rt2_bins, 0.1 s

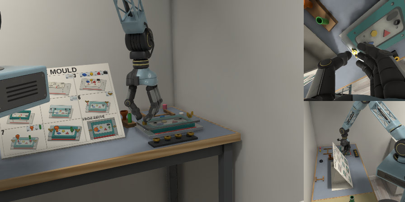R 734 -81 875, 0 -1 -100, 11 -99 1, 16, tips 0 -20 176, 30 17 177, 0 19 178, -30 17 178. Camera -428 -617 1198, 90 39 -21, 39 -92 -5

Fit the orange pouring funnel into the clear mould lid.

0 135 128 135 133 129 139 211 128 125 128 128 131 128 128 130 128 128 131 128
